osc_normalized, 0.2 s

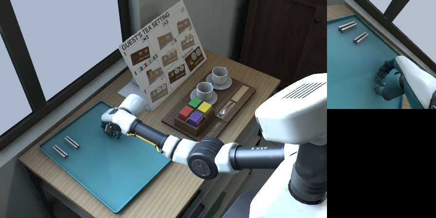R 724 -85 20, 0 0 -100, 100 7 0, 26, tips 15 27 124, 24 67 125, 6 68 126, -9 40 65, -22 39 58. Base. Camera 0 431 1061, 46 -51 -72, -75 -66 -1

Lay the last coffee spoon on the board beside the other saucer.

[0.004, -0.062, 0.068, 0.000, 0.000, 0.000, 0.45, -0.001, -0.004, 0.006, 0.000, 0.000, 0.000, 0.000, 0.000, 0.000, 0.000, 0.000, 0.000, 0.000, 0.000, 0.000, 0.000, 0.000, 0.000]
